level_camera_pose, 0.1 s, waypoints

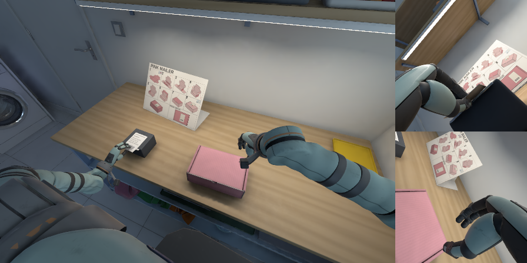R 149 435 309, -1 100 6, -15 -7 99, 36, tips 13 15 104, 17 64 105, 3 64 105. L -341 621 474, 36 50 79, -20 87 -45, 0, tips 12 -35 103, 15 -44 105, 4 -44 104. Base. Head 27 46. Camera 1502, -1 73 68, 100 1 0
R537609327499600506485493599036t500500500i500500500m500500500 L415655369536550579480587455000t500500500i500500500m500500500 B500500500 E500500

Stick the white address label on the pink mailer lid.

R537608327499600507485493599037 L411651360537550578479587454000t503484493i502514494m500505497 E499500
